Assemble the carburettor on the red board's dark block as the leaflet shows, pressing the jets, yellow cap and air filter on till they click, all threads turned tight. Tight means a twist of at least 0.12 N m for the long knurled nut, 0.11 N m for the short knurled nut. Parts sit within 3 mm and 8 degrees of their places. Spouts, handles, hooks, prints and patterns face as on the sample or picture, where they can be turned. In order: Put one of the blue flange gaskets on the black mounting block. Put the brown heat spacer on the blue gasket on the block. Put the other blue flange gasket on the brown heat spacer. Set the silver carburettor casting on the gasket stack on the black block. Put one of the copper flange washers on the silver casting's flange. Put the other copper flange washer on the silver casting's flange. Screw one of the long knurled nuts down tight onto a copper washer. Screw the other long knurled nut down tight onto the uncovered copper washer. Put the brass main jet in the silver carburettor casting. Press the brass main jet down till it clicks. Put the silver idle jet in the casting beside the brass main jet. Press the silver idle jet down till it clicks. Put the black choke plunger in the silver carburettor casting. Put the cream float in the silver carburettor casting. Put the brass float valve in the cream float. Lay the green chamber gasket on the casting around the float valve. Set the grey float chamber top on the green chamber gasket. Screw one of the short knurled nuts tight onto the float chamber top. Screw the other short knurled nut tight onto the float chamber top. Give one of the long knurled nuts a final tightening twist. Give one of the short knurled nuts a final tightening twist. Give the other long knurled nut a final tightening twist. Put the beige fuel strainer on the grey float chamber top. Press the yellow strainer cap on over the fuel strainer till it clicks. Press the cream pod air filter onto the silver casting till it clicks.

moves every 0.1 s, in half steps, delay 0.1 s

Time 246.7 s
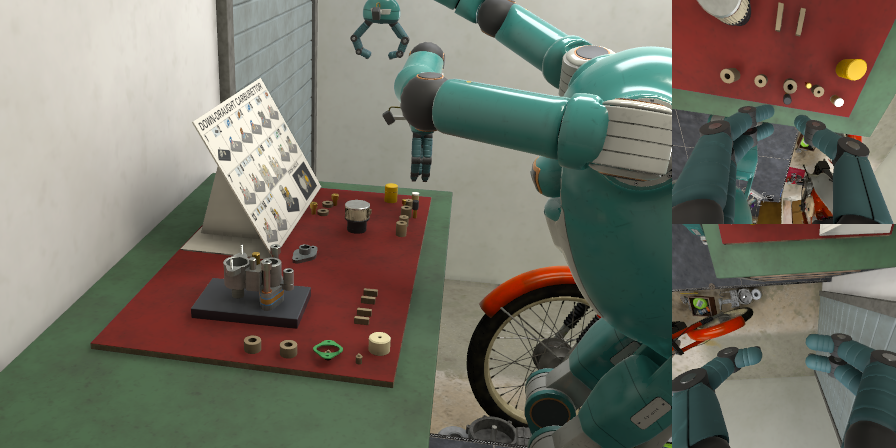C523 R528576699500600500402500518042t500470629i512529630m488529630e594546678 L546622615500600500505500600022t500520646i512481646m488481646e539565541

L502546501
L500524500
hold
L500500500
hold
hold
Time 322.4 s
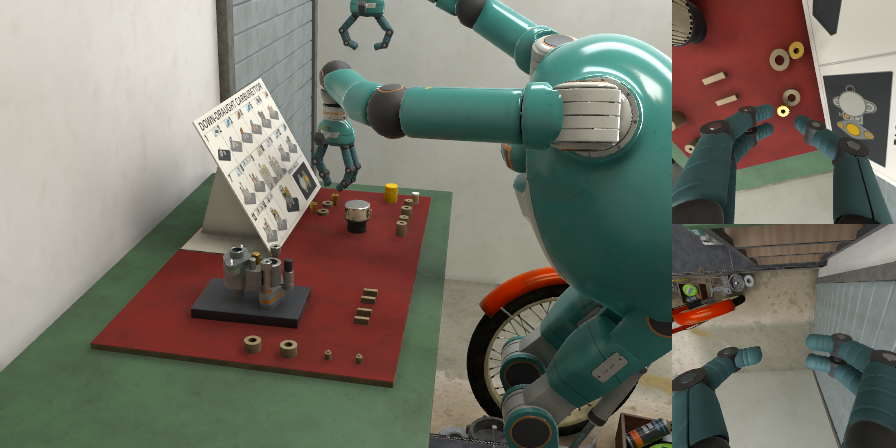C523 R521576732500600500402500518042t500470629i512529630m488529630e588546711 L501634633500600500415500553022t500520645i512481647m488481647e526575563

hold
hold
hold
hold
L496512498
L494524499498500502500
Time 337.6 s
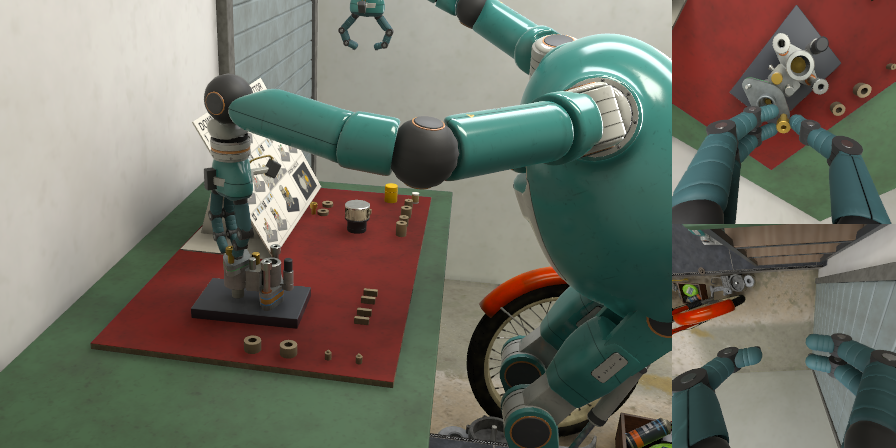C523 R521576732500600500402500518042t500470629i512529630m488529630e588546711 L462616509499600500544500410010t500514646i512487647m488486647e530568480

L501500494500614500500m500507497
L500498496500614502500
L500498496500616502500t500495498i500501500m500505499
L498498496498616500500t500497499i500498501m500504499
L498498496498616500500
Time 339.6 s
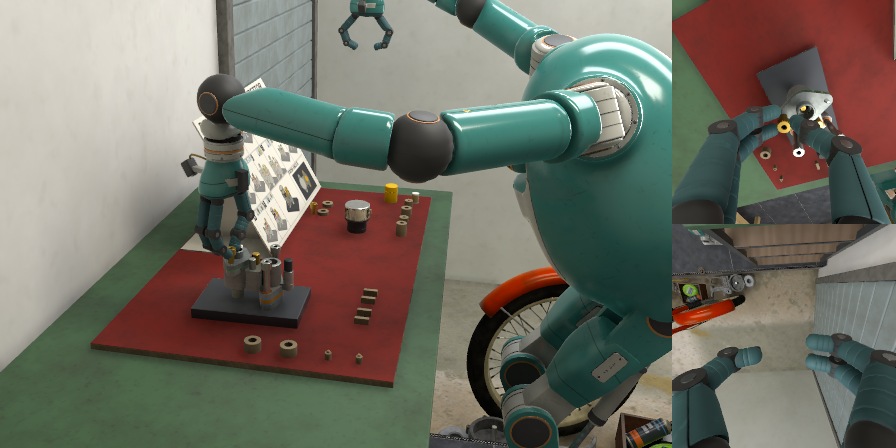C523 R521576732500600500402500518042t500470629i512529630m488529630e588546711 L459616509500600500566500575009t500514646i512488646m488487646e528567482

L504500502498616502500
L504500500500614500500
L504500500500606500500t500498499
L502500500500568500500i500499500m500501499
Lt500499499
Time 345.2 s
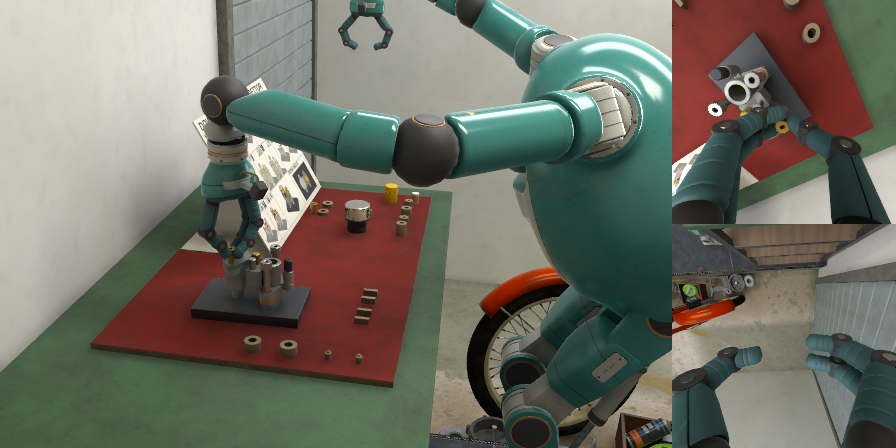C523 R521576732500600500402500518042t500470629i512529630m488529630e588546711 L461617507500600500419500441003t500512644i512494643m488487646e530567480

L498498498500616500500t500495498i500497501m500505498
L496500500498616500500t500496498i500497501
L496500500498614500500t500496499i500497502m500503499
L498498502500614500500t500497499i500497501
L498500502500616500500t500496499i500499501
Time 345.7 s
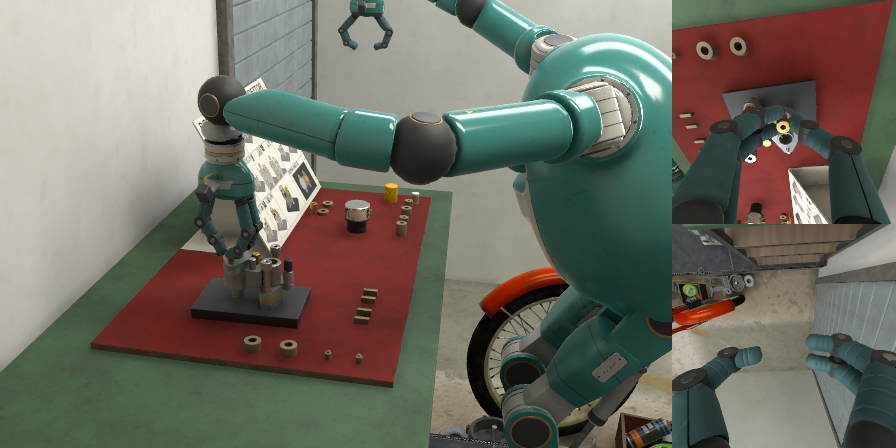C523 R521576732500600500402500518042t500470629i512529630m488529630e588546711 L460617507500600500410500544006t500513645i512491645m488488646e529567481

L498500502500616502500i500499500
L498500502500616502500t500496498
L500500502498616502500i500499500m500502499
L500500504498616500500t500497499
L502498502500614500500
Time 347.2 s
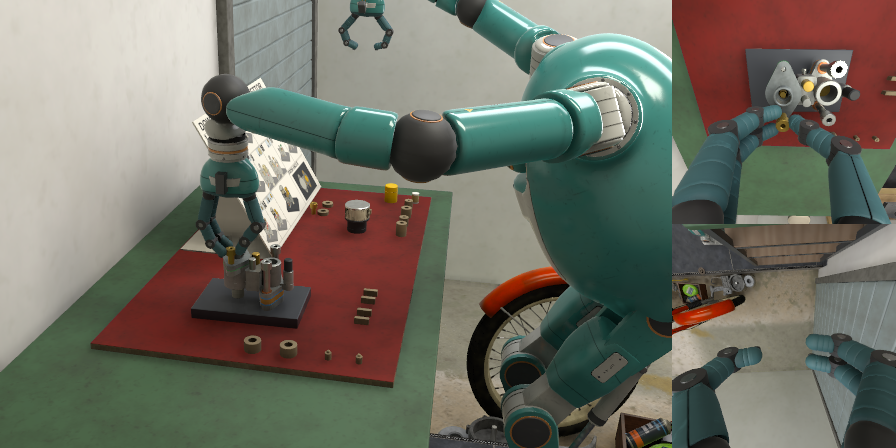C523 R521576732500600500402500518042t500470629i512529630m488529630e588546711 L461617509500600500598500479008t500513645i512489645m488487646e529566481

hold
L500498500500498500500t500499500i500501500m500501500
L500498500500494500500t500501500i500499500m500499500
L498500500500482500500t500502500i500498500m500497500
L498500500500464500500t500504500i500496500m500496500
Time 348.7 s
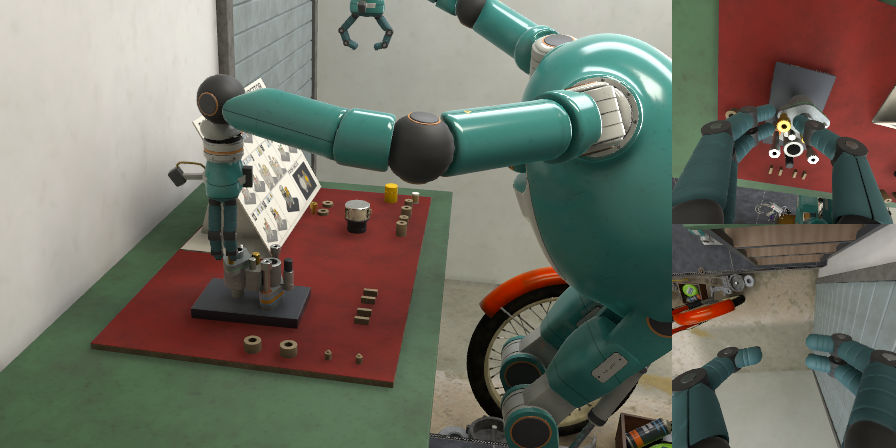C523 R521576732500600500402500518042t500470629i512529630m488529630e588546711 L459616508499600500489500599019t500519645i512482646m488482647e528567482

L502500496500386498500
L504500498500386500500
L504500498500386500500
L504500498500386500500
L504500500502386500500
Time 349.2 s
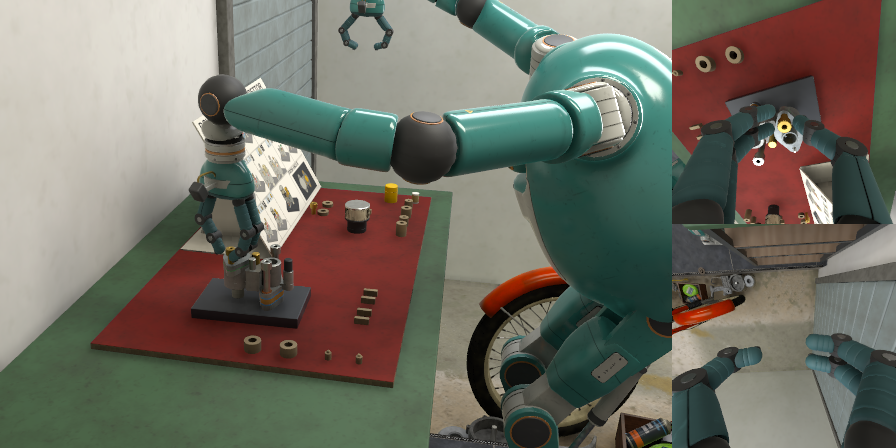C523 R521576732500600500402500518042t500470629i512529630m488529630e588546711 L460616507500600500407500538019t500519645i512482646m488482647e529567481

L506500499502386500500
L504500502500386498500
L504500502500386498500
L504500504500386500500
L504500502500386500500
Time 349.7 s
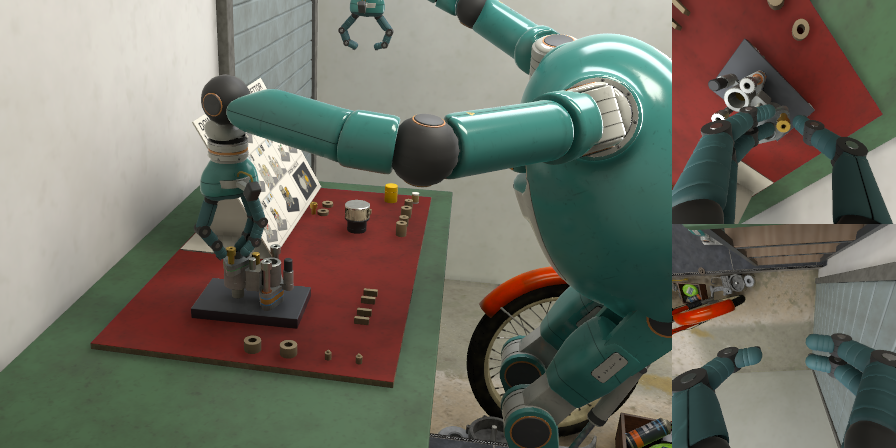C523 R521576732500600500402500518042t500470629i512529630m488529630e588546711 L461616507500600500422500437019t500519645i512482646m488482647e530567480

L502500504502386500500
L500500504502386500500
L500500504500386498500
L500500504500384498500e496496504
L499500506500386500500
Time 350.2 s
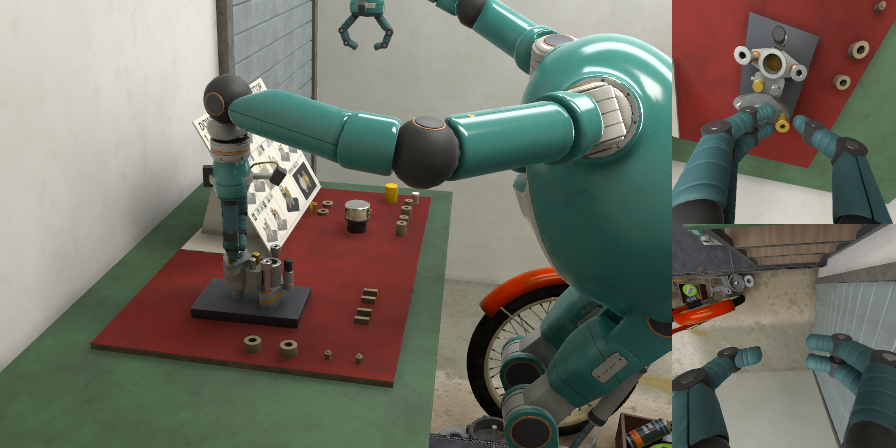C523 R521576732500600500402500518042t500470629i512529630m488529630e588546711 L462616508500600500518500402019t500519645i512482646m488482647e530568480

L498500504502394500500
L498500502502434500500
L498500500500476500500
hold
hold
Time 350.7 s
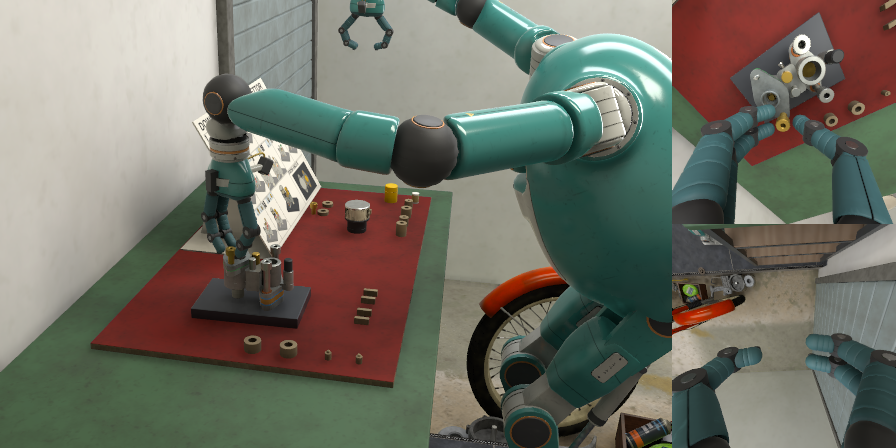C523 R521576732500600500402500518042t500470629i512529630m488529630e588546711 L461616509500600500572500430019t500519645i512482646m488482647e529568480

L500500500500512500500t500496500i500504500m500504500
L502500500500528500500t500495500m500505500
L502500498500564500500i500505500m500505500
L502500496500596500500t500494497i500505498m500505498
L502500496500610500500t500488495i500509497m500510496
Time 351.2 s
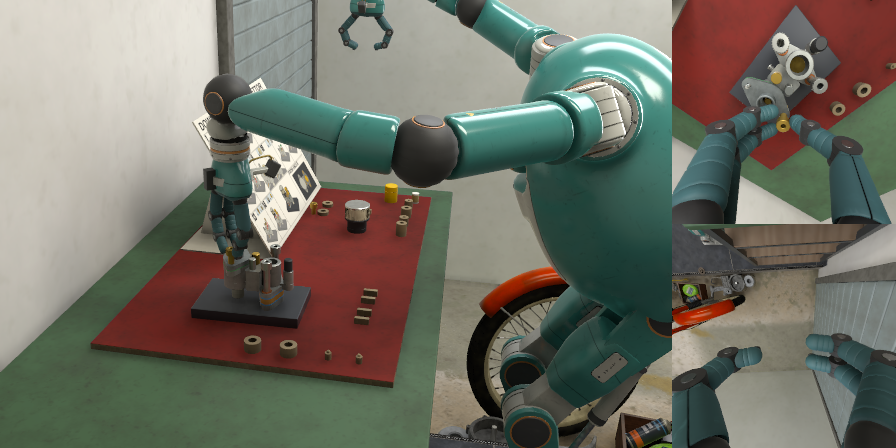C523 R521576732500600500402500518042t500470629i512529630m488529630e588546711 L462616508500600500543500410010t500514646i512486646m488486647e530568480

L500500496500614502500t500490496m500508497
L500500496500616502500m500508497
L500498496498616500500
L498498496498616500500
L498500498500616500500t500494498i500499501m500507498
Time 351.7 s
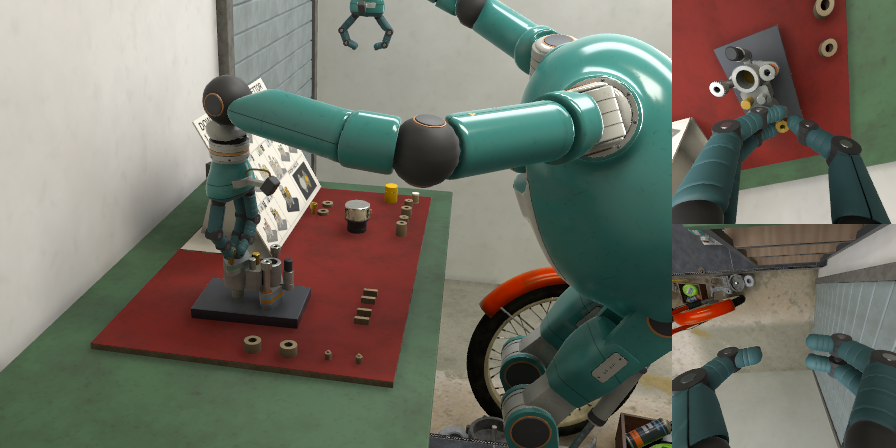C523 R521576732500600500402500518042t500470629i512529630m488529630e588546711 L461616507500600500442500419004t500512644i512494644m488487646e530567479

L498500498500616500500t500495498i500498501m500506498
L498498498500616500500t500496498i500497501m500505498
L498498500498614500500t500496499i500497501m500504499
L496500500498616502500t500497499i500497501
L496500500500616502500t500496499
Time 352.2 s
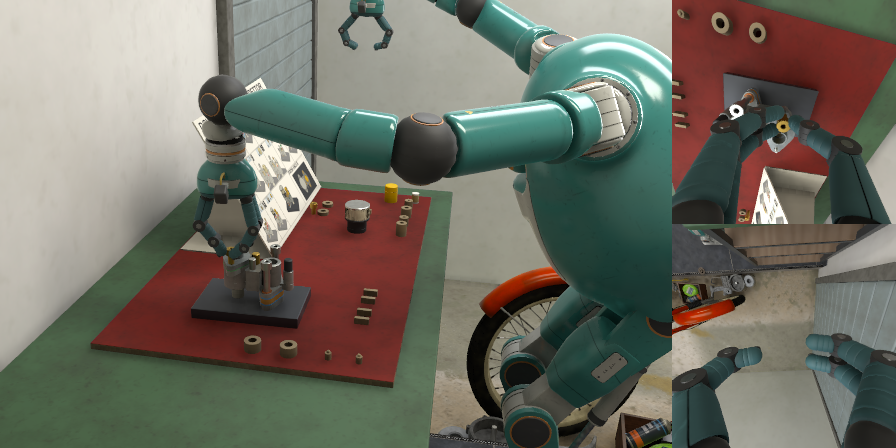C523 R521576732500600500402500518042t500470629i512529630m488529630e588546711 L460616507500600500401500513006t500513645i512492645m488487646e529567480

L498500502500614500500m500503499
L498500502498616500500t500497499
L498500502498616500500i500499500m500502499
L498500502500614500500t500497499i500498501
L500500502500614500500
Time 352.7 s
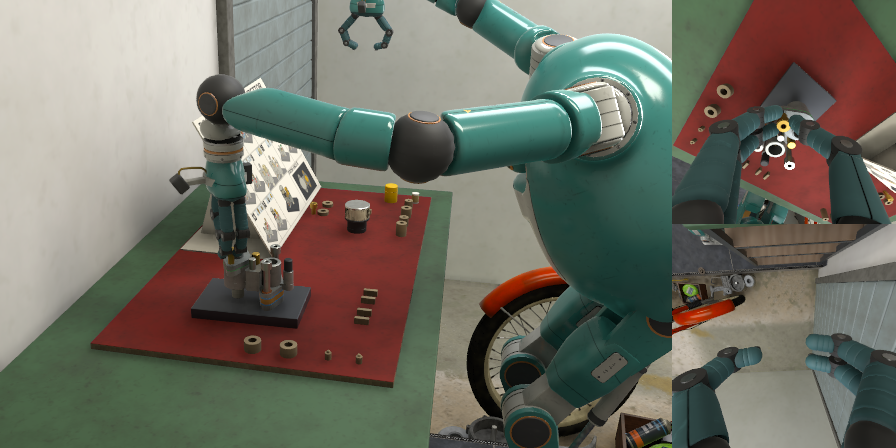C523 R521576732500600500402500518042t500470629i512529630m488529630e588546711 L459616508500600500465500594008t500514646i512490645m488487646e529567481

L500500504500616502500
L502500504500616502500m500501500
L502500502498616500500
L502500502498616500500
L504500502500614500500t500498499
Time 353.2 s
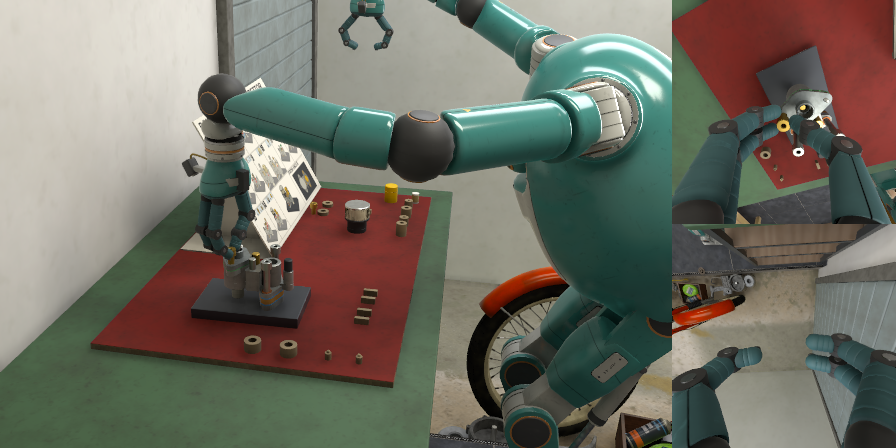C523 R521576732500600500402500518042t500470629i512529630m488529630e588546711 L460616509500600500566500575009t500514646i512489646m488487647e528567482

L504500500500616500500
L504500500500616502500i500499500
L504500500500608502500
L502500500500568500500t500497499m500502499
Li500501500
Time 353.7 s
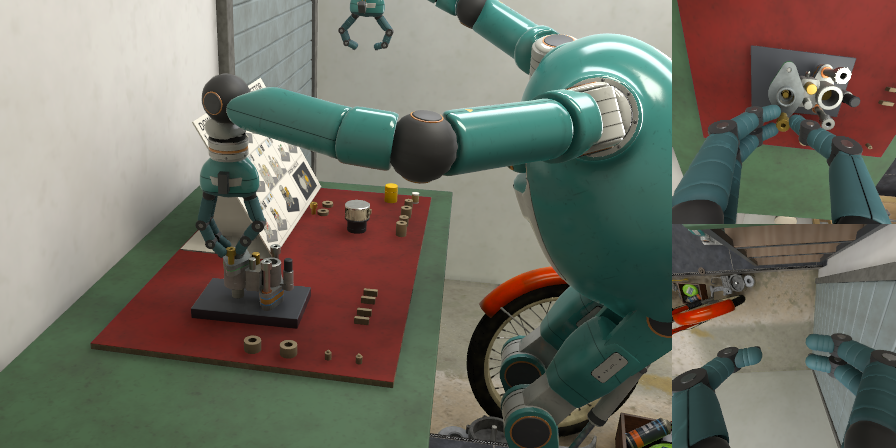C523 R521576732500600500402500518042t500470629i512529630m488529630e588546711 L461616509499600500599501483009t500514645i512488646m488487647e529566480

hold
hold
L500500500500498500500t500498500m500501500
L500500500500494500500t500501500i500499500m500500501
L498500500500482500500t500502500i500497500m500498500
L498500500500464500500t500503500i500496500m500497500
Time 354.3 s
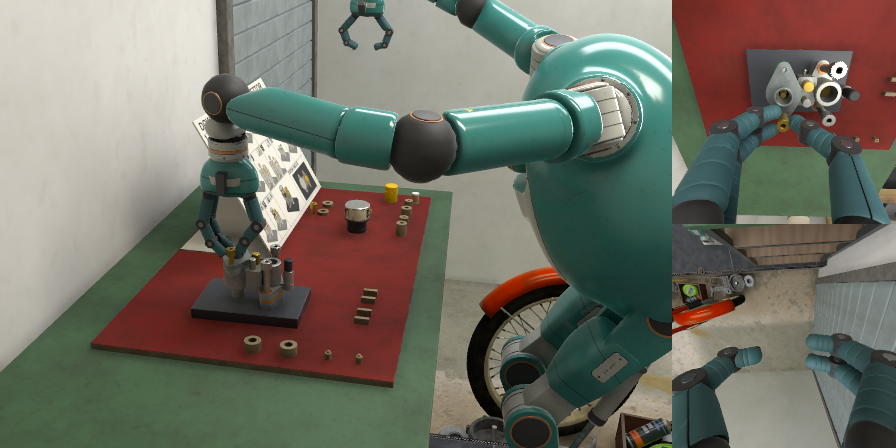C523 R521576732500600500402500518042t500470629i512529630m488529630e588546711 L461616509500600500598500481009t500514646i512489646m488486647e529566481

L496500500500432500500t500504500i500495500m500496499
L496500498500402500500
L496500498500388500500i500497500
L496500496500386500500m500499500
L498500496502386500500
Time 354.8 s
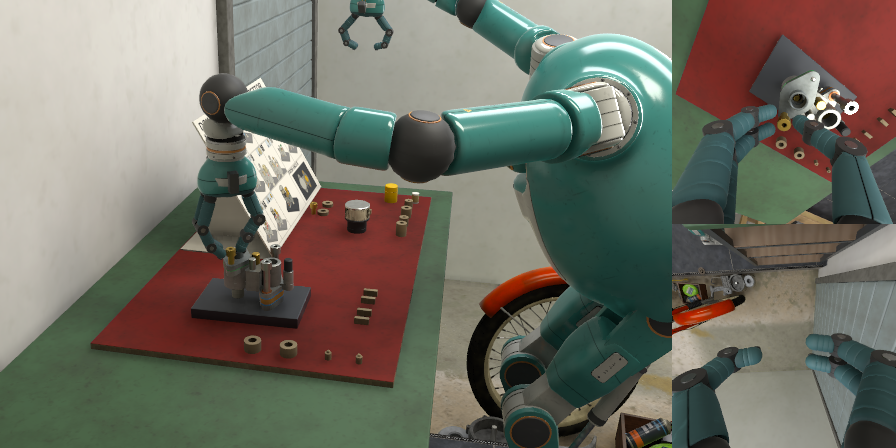C523 R521576732500600500402500518042t500470629i512529630m488529630e588546711 L460616509500600500587501549018t500519646i512484646m488483646e529567481

L498500496502386500500
L498500496500386498500
L500500496500386498500i500499500e502494500
L500500496500386500500
L501500494500386500500
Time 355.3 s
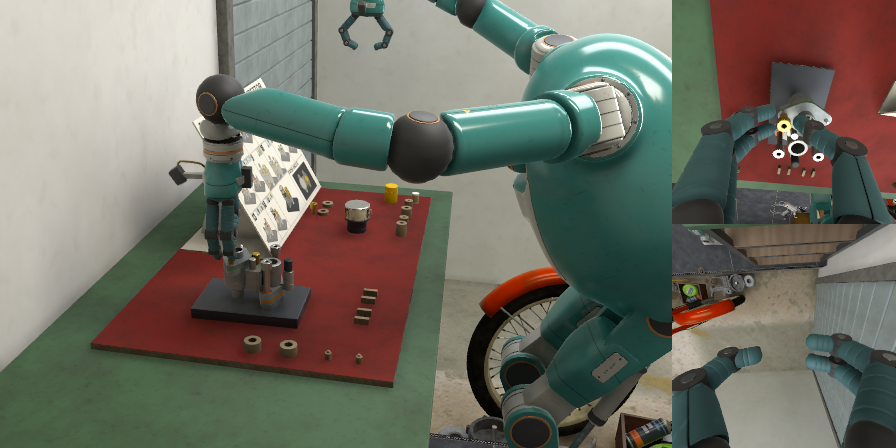C523 R521576732500600500402500518042t500470629i512529630m488529630e588546711 L459616508500600500499500600019t500519646i512483646m488482646e528566482

L502500496500386500500
L504500496500386500500
L504500498500386500500
L504500498502386500500
L506500499502386500500
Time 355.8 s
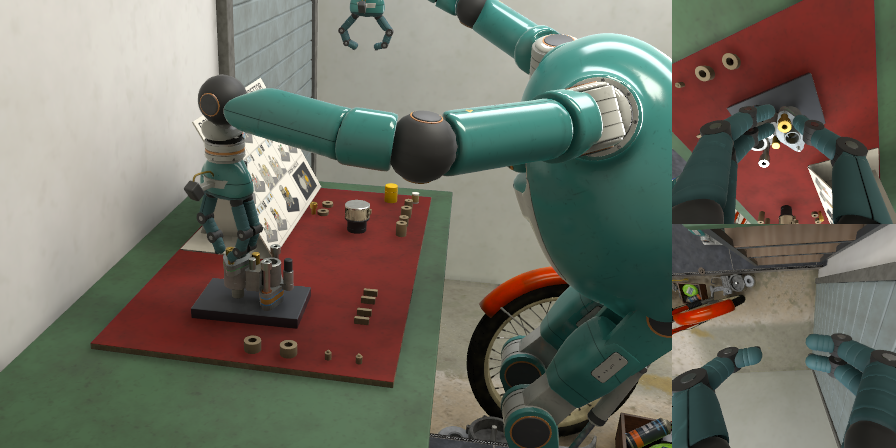C523 R521576732500600500402500518042t500470629i512529630m488529630e588546711 L460616507499600500412500548019t500519646i512482646m488482646e529566481

L506500499500386498500
L504500502500386498500
L502500504500386500500
L504500502500386500500
L504500502502386500500
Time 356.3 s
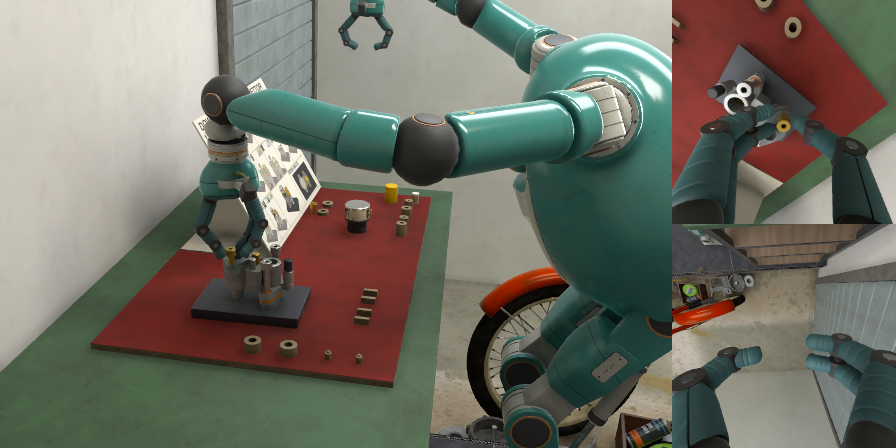C523 R521576732500600500402500518042t500470629i512529630m488529630e588546711 L461616507500600500416499446019t500519646i512482646m488482646e530567480

L502500504502384500500
L500500504500386498500
L501500506500386498500
L501500506500386500500
L498502504502386500500
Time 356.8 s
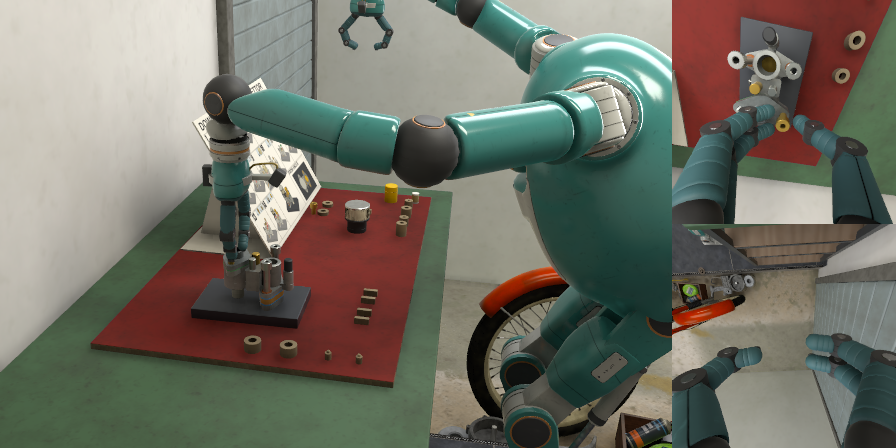C523 R521576732500600500402500518042t500470629i512529630m488529630e588546711 L462616508500600500507500400019t500519646i512482646m488482646e530568480

L498502502502394500500
L498500502500432500500
hold
hold
hold
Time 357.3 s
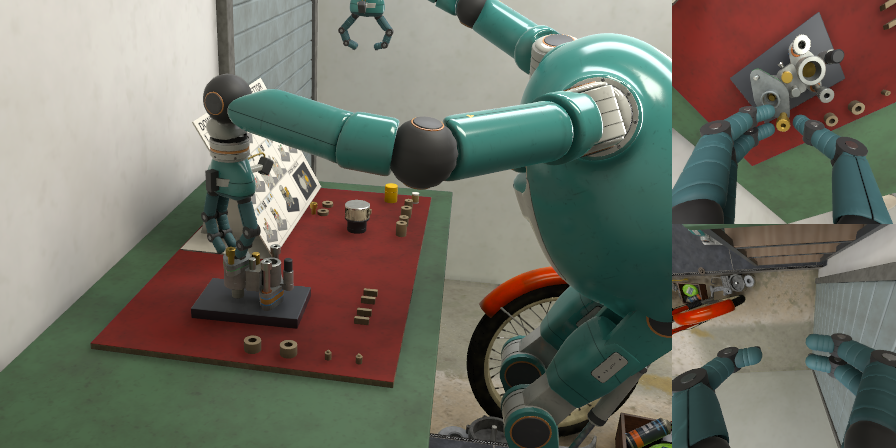C523 R521576732500600500402500518042t500470629i512529630m488529630e588546711 L461616509499600500572500430019t500519646i512482646m488482646e529568480

L500500500500512500500t500495500i500504500m500505500
L502500500500528500500
L502500498500560500500
L502500496500590500500t500498499i500501500m500501500
L502500496500604500500t500492497i500505498m500505498
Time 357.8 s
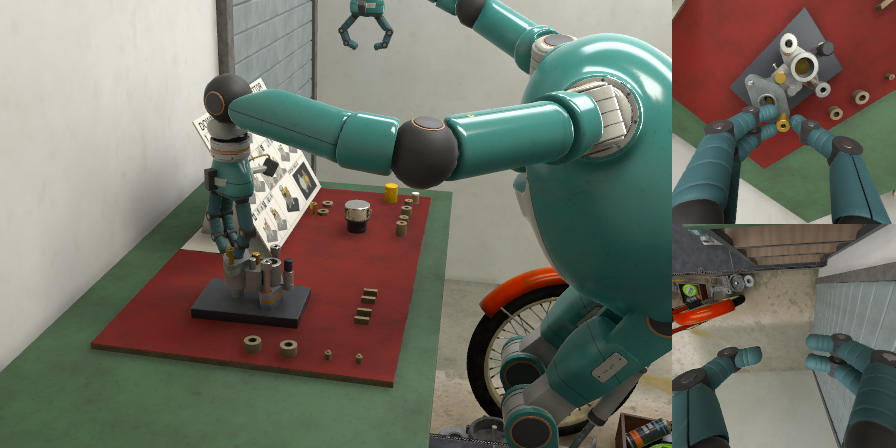C523 R521576732500600500402500518042t500470629i512529630m488529630e588546711 L462616509500600500553500415011t500515646i512485646m488486647e530568480

L500500496500608500500t500487494i500509497m500510496
L499500494500610500500
L500500496500610502500m500510496
L498500498498608502500t500491497
L498498498498608500500t500493497i500499500m500508497
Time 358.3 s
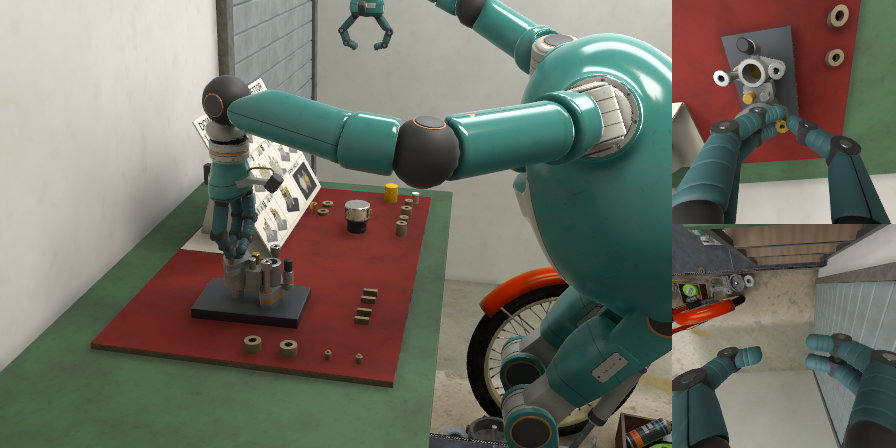C523 R521576732500600500402500518042t500470629i512529630m488529630e588546711 L461617507500600500457500410004t500511644i512493644m488487646e530568479

L498498498500608500500t500494498i500498501m500507498
L498500498500610500500t500495498i500497501m500506498
L498500500500610500500t500496498i500497501
L498500500498608500500t500496499m500505499
L498500500498608502500i500498501
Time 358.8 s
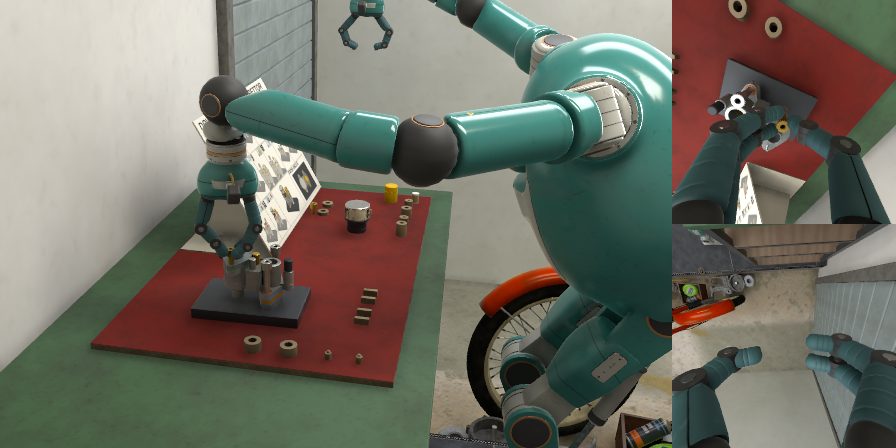C523 R521576732500600500402500518042t500470629i512529630m488529630e588546711 L460616507500600500401500489005t500512645i512492644m488487646e529567480

L496500502500610500500t500495498
L498500502500608500500
L498500502498608500500t500496498i500499500m500503498
L498500502498608500500t500497499i500498501m500503499
L500500502500610500500t500497499m500502499
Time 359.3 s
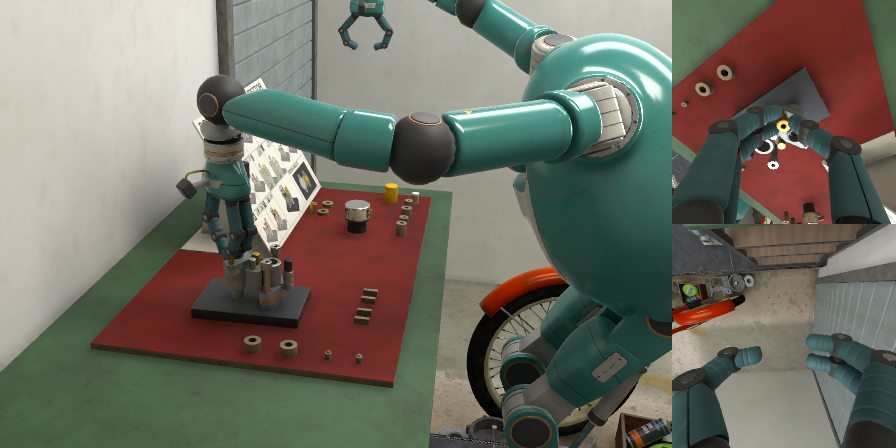C523 R521576732500600500402500518042t500470629i512529630m488529630e588546711 L459616507500600500438500578007t500513645i512490645m488487646e529567481

L500500502500610502500t500496499i500499500m500504499
L500500502500608502500t500495498
L502500502500608500500
L502500502498608500500t500496498m500503499
L502500502498608500500
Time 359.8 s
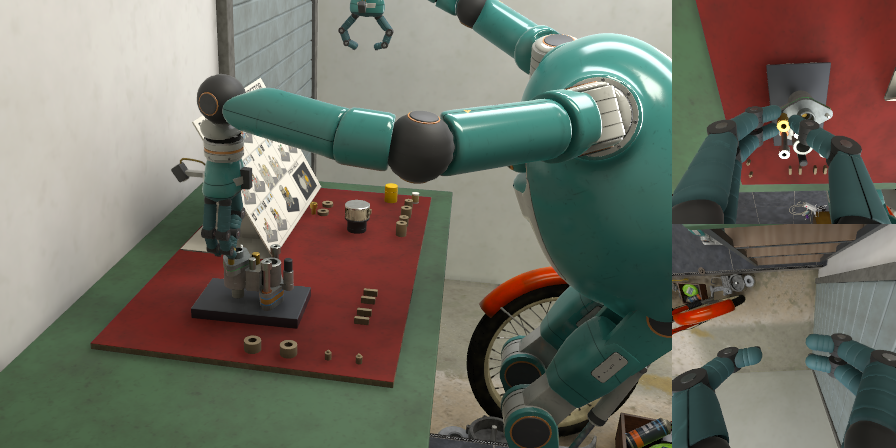C523 R521576732500600500402500518042t500470629i512529630m488529630e588546711 L459616509500600500535500594008t500513645i512489645m488487646e528567482

L504500502500600500500t500496498i500501500
L502500500500564500500t500494498m500504498
Lm500505498
L500500498500504500500t500493498i500502500m500506498
hold
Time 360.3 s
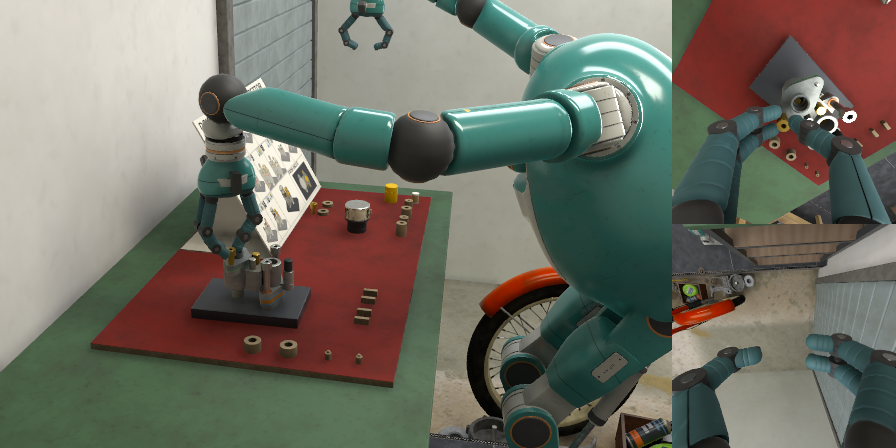C523 R521576732500600500402500518042t500470629i512529630m488529630e588546711 L460616509500600500586500550007t500513645i512489645m488487646e528567482

Lt500494498
Lt500496499i500500499m500504499
L500500498500496500500t500499500i500499500m500501500
L500500498500492500500t500501500i500498500m500499500
L498500498500480500500t500502500i500497501m500498500
L498500496500464500500t500503500i500496501m500497500
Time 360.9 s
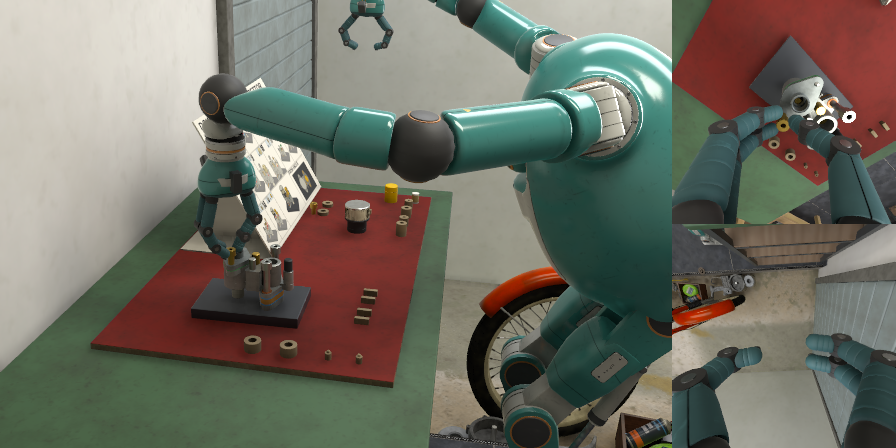C523 R521576732500600500402500518042t500470629i512529630m488529630e588546711 L460616509500600500585500552008t500514646i512490645m488486647e528567482

L498500496500434500500t500503499i500496500m500496499
L498500496500408500500t500503499i500497500m500498500
L500500496500398500500
L500500496500396500500
L500502496500394500500i500498501m500499500
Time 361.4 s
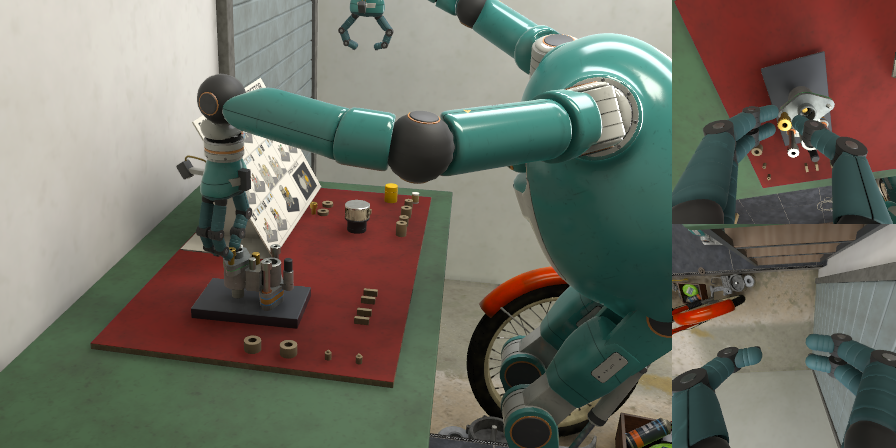C523 R521576732500600500402500518042t500470629i512529630m488529630e588546711 L459616508500600500536500593016t500518645i512486645m488483646e528567482

L500502498500394500500i500497501e502494498
L502500498502394500500
L502498496502394500500t500501501
L502500496500394500500
L502502498500394498500
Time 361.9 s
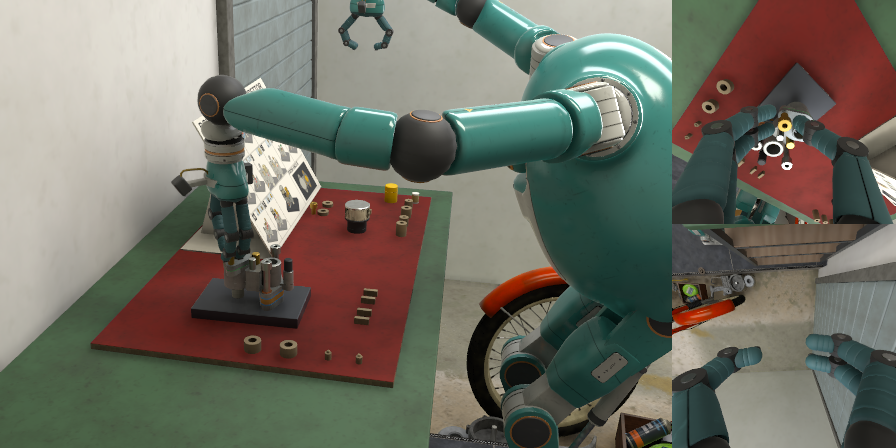C523 R521576732500600500402500518042t500470629i512529630m488529630e588546711 L460616507500600500441499581018t500519645i512483646m488482646e529566481

L504500500500394498500
L504500500500394500500
L504504500500394500500
L504506500502402500500
L502504500500438500500
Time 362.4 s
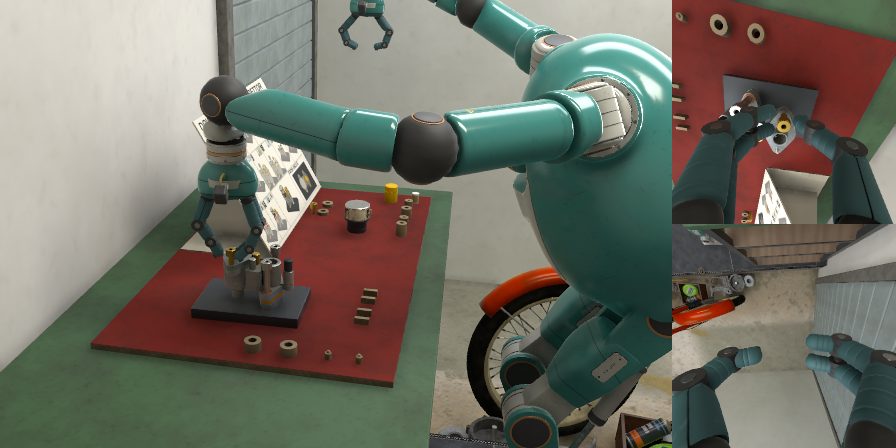C523 R521576732500600500402500518042t500470629i512529630m488529630e588546711 L461617507500600500400500495019t500519646i512483646m488482646e530567480

L500500500500478500500
L500500502
hold
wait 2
Lt500494499i500504500m500505500
L500498498
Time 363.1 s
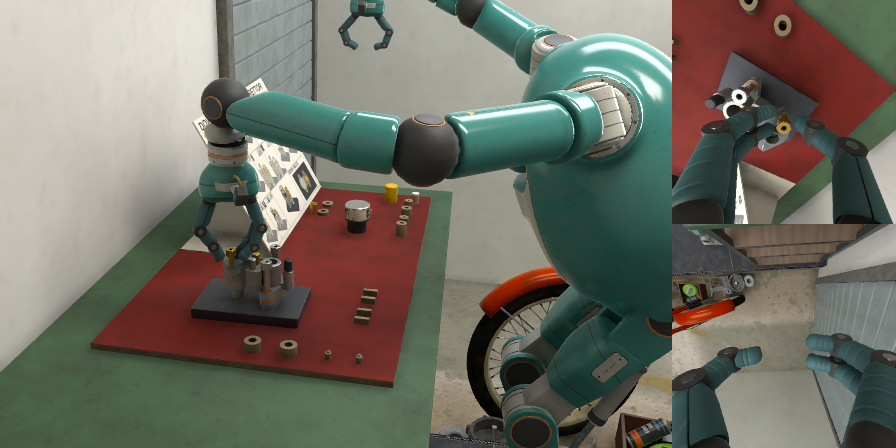C523 R521576732500600500402500518042t500470629i512529630m488529630e588546711 L461617507500600500405500468019t500519646i512483646m488482646e530567480

Lt500494500
Lt500495500i500504500m500505500
Lt500498500i500504500m500505500
Lt500501500m500500499
L500502500500502500500i500504500m500500499
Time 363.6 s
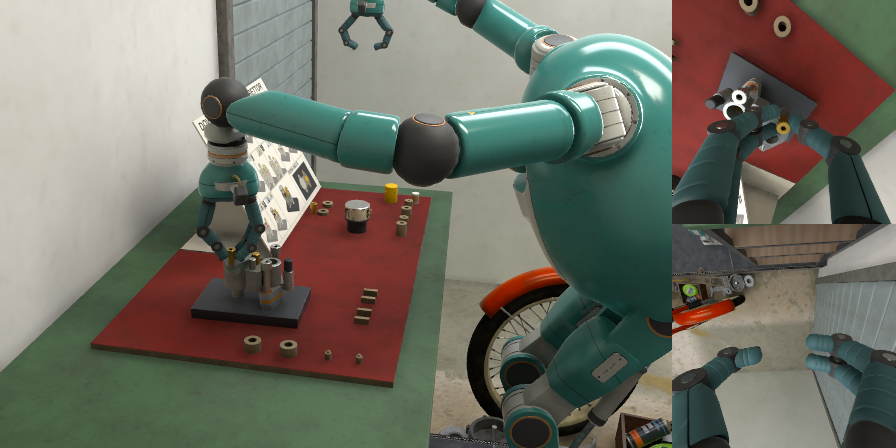C523 R521576732500600500402500518042t500470629i512529630m488529630e588546711 L461617507500600500405500468008t500513646i512488646m488487647e530567480

L500502500500510500500i500504500
L500500500500522500500i500504500
L498500500500532500500i500504500
L498500500500540500500t500494498i500502499m500503499
L498500500500542500500t500486494i500508496m500510496
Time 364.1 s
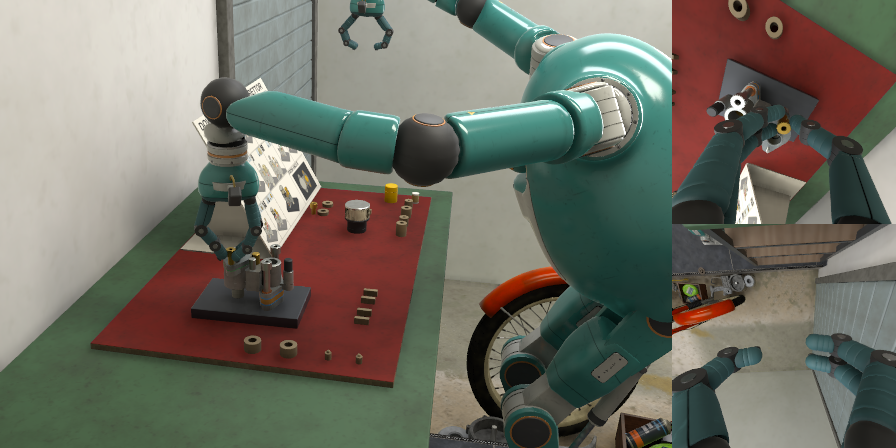C523 R521576732500600500402500518042t500470629i512529630m488529630e588546711 L461617507500600500402500482007t500515646i512493646m488486646e530567480

L498500500500542500500t500479490i500513493m500515494
L500500500500542500500t500478488i500513492m500517492
L500500502500542500500t500479488i500510494m500519491
L502498502500542500500t500478488i500508496m500520491
L502498502498542500500t500479489i500507497
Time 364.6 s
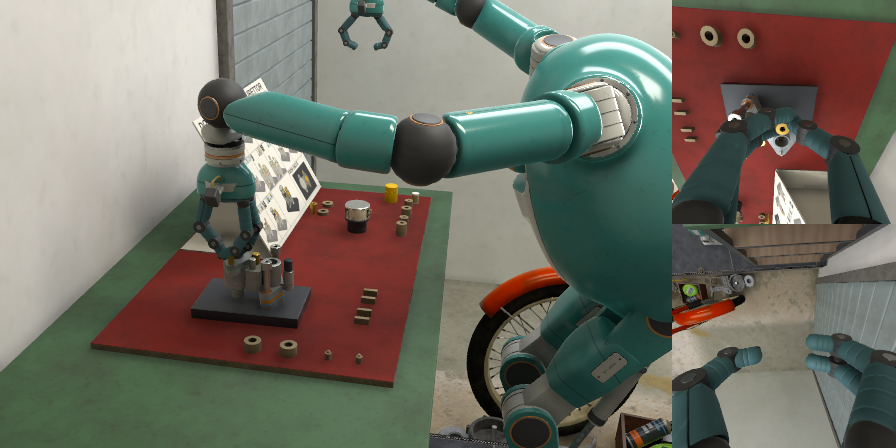C523 R521576732500600500402500518042t500470629i512529630m488529630e588546711 L460617507500600500402500522000t500510644i512503641m488487646e529567480

L502498502498544500500
L502498500500544500500
L502500500500542500500
L502500500500542500500
L504498500500542500500
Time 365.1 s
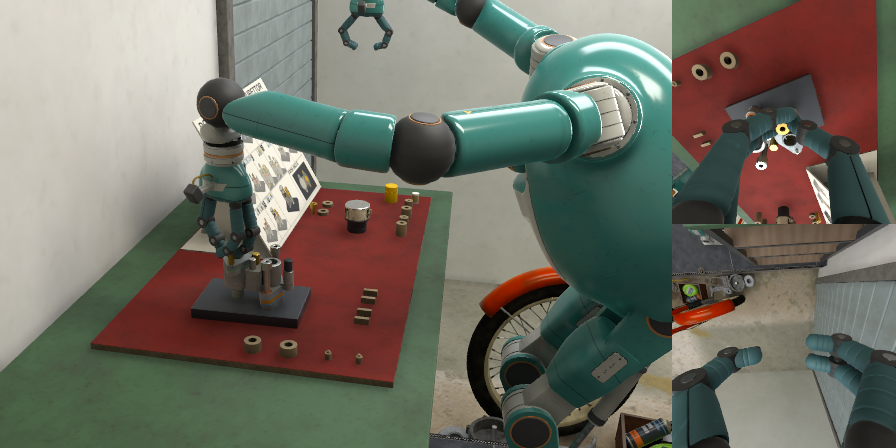C523 R521576732500600500402500518042t500470629i512529630m488529630e588546711 L459617507500600500419500558000t500511644i512504641m488487646e529567481

L504498500500542500500
L504500500500542500500
L504500500500542500500
L504498500500542498500
L504498498498542498500
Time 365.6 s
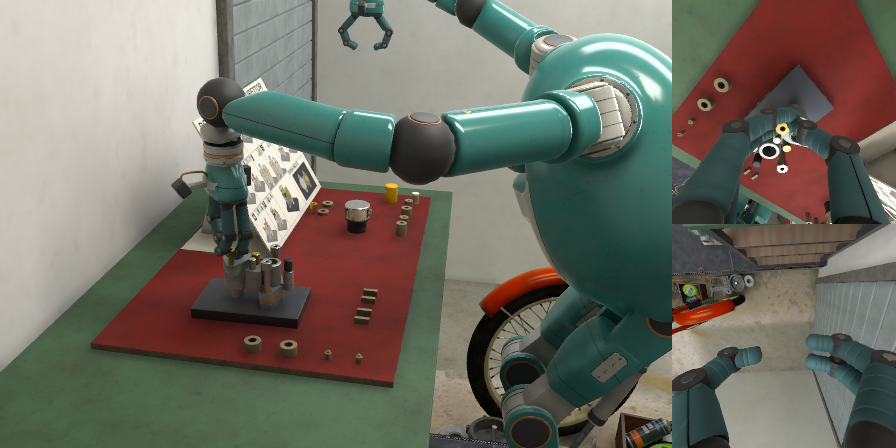C523 R521576732500600500402500518042t500470629i512529630m488529630e588546711 L459617508499600500448499585000t500511644i512504641m488488646e529567481

L504500498498542500500
L504498498500542500500
L504498498500542500500
L504500498500542500500
L504498498500542500500
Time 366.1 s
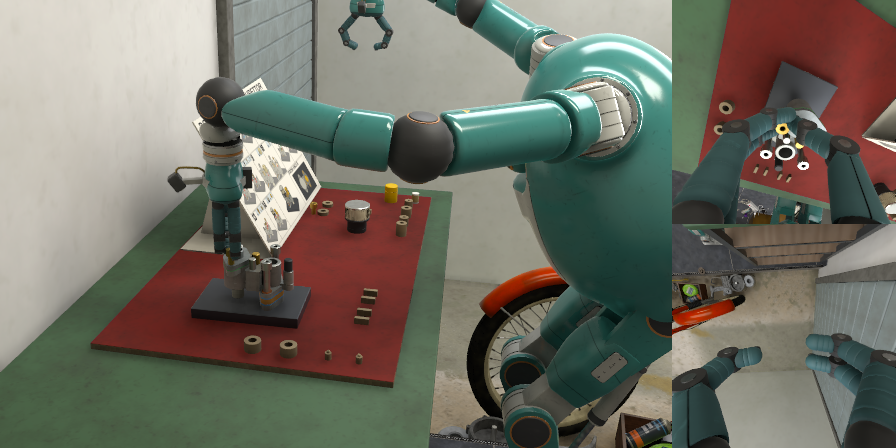C523 R521576732500600500402500518042t500470629i512529630m488529630e588546711 L459617508500600500485500599000t500511644i512504641m488488646e528567482

L504498496500542500500
L504500496498542500500
L504498496498542500500
L504498496500542498500
L504500496500538498500
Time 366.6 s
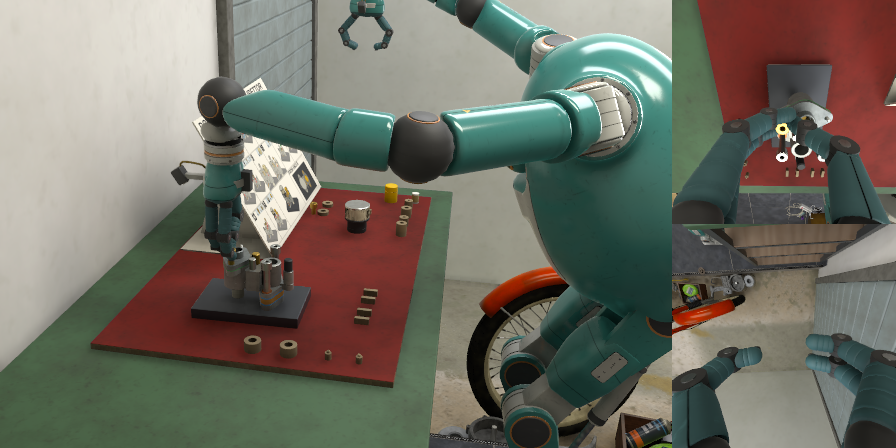C523 R521576732500600500402500518042t500470629i512529630m488529630e588546711 L459617509499600500525500597000t500511644i512504641m488488646e528567482

L502498496500524500500
L501498494
hold
hold
L500500500500500500500
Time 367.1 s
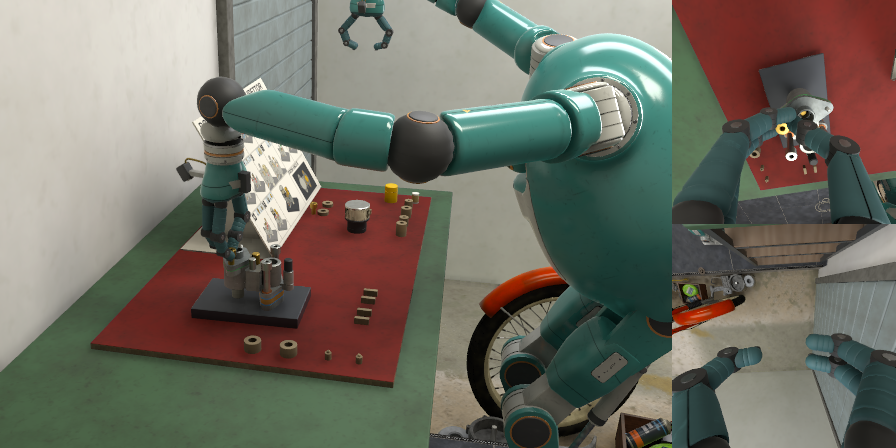C523 R521576732500600500402500518042t500470629i512529630m488529630e588546711 L459618509500600501544500590000t500510644i512504641m488487646e528567482

hold
Lm500522490
hold
L502500498500498500500t500487494i500504498m500514495
L501498494500496500500t500498499i500501499m500502499
L501498492498488500500t500501500i500499500m500499500
L501498494498476500500t500502500i500497500m500497500
L501496494500454498500t500502499i500496500m500496500
